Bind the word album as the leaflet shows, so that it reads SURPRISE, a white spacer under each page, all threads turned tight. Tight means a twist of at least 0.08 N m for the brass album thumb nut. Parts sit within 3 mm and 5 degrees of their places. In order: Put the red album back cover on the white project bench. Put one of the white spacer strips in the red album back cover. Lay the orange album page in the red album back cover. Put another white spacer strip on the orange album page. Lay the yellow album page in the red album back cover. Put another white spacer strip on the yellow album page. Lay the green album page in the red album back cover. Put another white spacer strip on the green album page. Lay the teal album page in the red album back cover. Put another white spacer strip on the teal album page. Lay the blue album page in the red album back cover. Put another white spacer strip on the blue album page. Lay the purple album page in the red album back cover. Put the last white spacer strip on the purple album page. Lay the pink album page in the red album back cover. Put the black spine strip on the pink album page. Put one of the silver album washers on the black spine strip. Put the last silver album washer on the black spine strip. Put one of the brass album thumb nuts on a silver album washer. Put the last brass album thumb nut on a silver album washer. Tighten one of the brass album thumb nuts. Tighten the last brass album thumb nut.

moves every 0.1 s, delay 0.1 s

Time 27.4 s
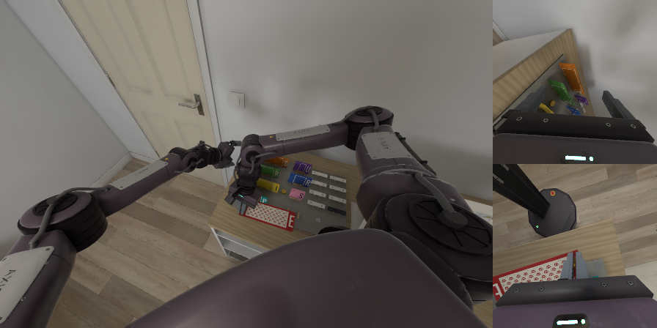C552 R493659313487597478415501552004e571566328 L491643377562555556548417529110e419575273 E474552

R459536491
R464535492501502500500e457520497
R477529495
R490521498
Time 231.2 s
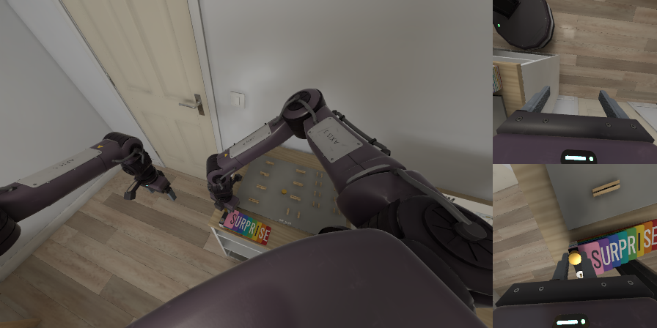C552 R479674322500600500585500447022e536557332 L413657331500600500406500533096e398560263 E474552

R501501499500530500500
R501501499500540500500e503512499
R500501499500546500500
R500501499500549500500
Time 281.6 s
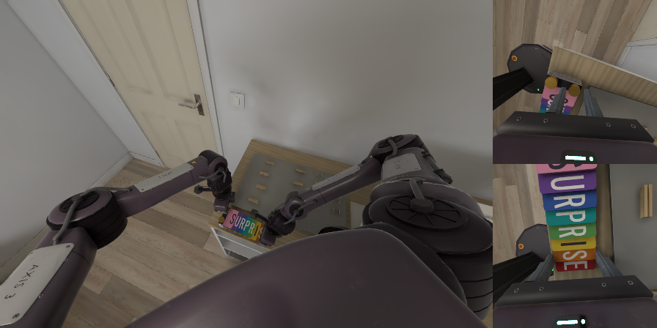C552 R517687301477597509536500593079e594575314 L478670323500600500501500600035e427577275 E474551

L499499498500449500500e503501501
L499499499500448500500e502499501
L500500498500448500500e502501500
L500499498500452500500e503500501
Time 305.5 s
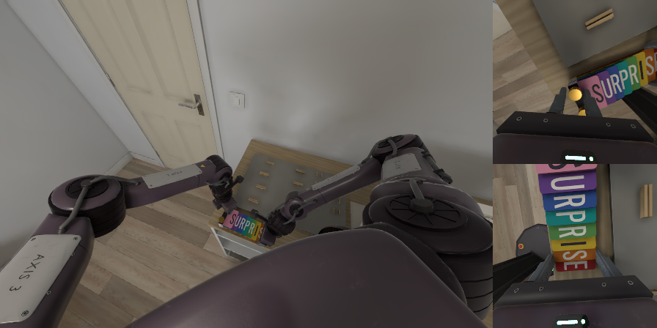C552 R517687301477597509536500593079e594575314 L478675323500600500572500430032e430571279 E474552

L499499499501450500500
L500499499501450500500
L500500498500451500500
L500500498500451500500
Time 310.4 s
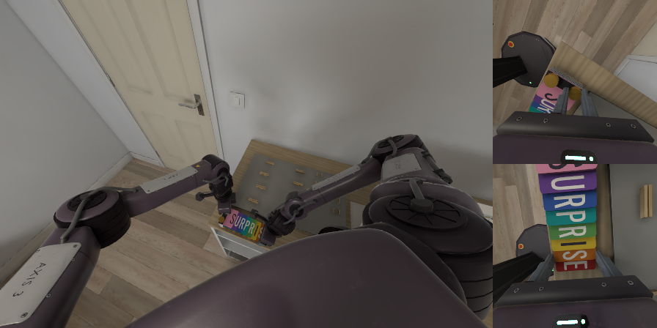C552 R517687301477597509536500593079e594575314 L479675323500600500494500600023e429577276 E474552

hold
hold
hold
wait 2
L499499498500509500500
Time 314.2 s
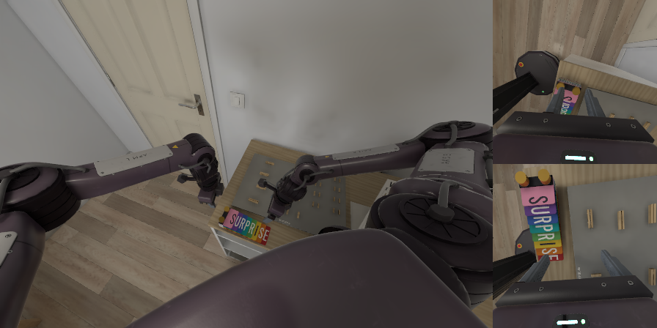C552 R524665319477597509536500593100e605560307 L468652322500600500515500599040e417558276 E474552

R499499499
hold
hold
hold
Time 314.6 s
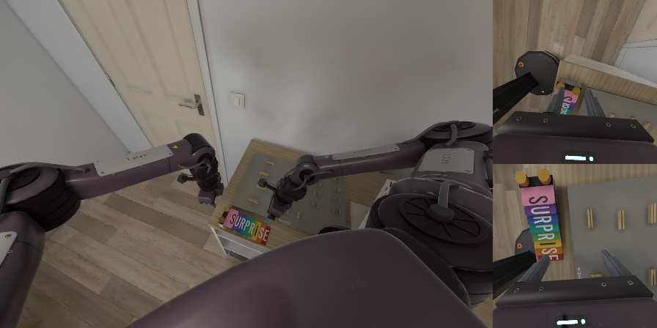C552 R524665319477597509536500593100e605560307 L468652322500600500515500599040e417558276 E474552

done
